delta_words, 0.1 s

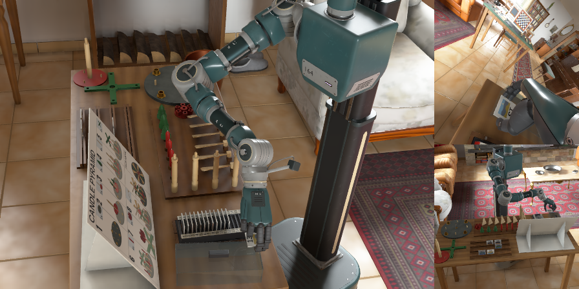R 160 1082 961, -3 100 -8, 10 -7 -99, 46, tips 15 16 124, 24 77 125, 6 77 125, -10 42 57, -22 41 52. Base. Camera 1155, 3 63 78, 100 -5 0

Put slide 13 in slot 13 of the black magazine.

R down 1 near 2 tipnear 1 cw 17 close 15t500508499i500496500m500496499r500500500l501499501 B500500500
